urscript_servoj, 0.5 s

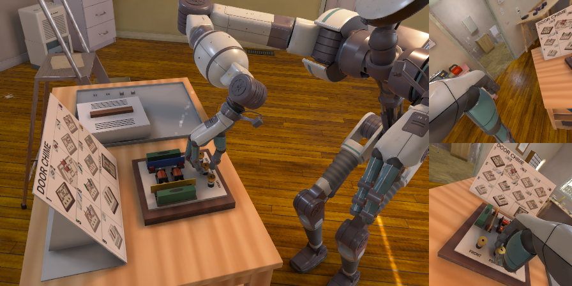R joints 136 52 -108 131 54 -89 108, 645 -181 63, -1 1 -100, 90 -44 -1, 14, tips 21 40 153, 34 74 154, 9 75 154. L joints 129 70 -67 129 76 -94 61, 617 291 294, 0 0 -100, -100 -9 0, 119, tips 22 14 152, 30 -130 154, 6 -130 154. Torso joints 316. Base. Camera 1180 470 732, -54 -62 -57, -78 63 5
servoj([2.3683, 0.9083, -1.8816, 2.2927, 0.9425, -1.5545, 1.8855]) # right
rq_move(226) # right
set_thumb([0.021, 0.040, 0.153]) # right
set_index([0.034, 0.074, 0.154]) # right
set_middle([0.009, 0.075, 0.154]) # right
servoj([2.2576, 1.2288, -1.1607, 2.2562, 1.3237, -1.6334, 1.0583]) # left
rq_move(0) # left
set_thumb([0.022, 0.014, 0.152]) # left
set_index([0.030, -0.130, 0.154]) # left
set_middle([0.006, -0.130, 0.154]) # left
set_torso([0.316])
set_base([0.000, 0.000, 0.0000])

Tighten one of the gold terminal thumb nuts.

servoj([2.4878, 0.6491, -2.0196, 2.0972, 1.3810, -1.8229, 2.6668]) # right
rq_move(255) # right
set_thumb([0.024, 0.055, 0.149]) # right
set_index([0.032, 0.067, 0.152]) # right
set_middle([0.009, 0.068, 0.152]) # right
servoj([2.2620, 1.2264, -1.1638, 2.2567, 1.3246, -1.6343, 1.0612]) # left
set_base([0.000, 0.000, 0.0002])
